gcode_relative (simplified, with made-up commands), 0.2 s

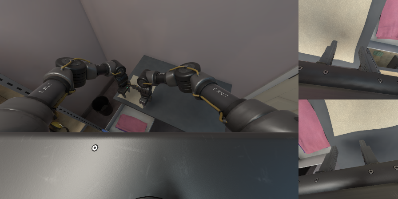R 471 23 862, 0 0 -100, 89 -45 0, 51. L 552 184 862, 0 1 -100, -89 45 0, 51. Base. Head 0 63. Camera 115 -2 1620, 45 0 -89, 0 -100 0

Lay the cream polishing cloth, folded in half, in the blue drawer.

T1 G91 G1 X0.0 Y0.5 Z0.2
T2 G91 G1 X-0.1 Y1.1 Z-0.3
M100 (base) 2.9 0.0 -0.6
